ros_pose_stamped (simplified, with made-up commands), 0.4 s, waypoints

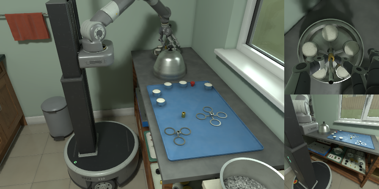R 620 471 884, 12 13 -98, 73 -69 0, 13, tips 0 -20 176, 30 108 170, 0 16 178, -30 110 169. Base. Camera 178 -1257 1508, 11 84 -54, 99 -14 -2
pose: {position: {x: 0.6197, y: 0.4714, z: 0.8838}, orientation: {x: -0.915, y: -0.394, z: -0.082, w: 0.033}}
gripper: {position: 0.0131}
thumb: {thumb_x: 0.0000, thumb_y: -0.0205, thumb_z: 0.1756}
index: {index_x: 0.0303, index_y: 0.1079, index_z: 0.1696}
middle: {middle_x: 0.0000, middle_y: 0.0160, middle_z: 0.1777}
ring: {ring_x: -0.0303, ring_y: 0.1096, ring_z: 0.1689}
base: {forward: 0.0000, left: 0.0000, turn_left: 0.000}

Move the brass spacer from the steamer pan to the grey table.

pose: {position: {x: 0.6197, y: 0.4714, z: 0.8898}, orientation: {x: -0.915, y: -0.394, z: -0.082, w: 0.033}}
gripper: {position: 0.0001}
thumb: {thumb_x: 0.0000, thumb_y: -0.0091, thumb_z: 0.1718}
index: {index_x: 0.0303, index_y: 0.0999, index_z: 0.1746}
middle: {middle_x: 0.0000, middle_y: 0.0004, middle_z: 0.1711}
ring: {ring_x: -0.0303, ring_y: 0.0996, ring_z: 0.1745}
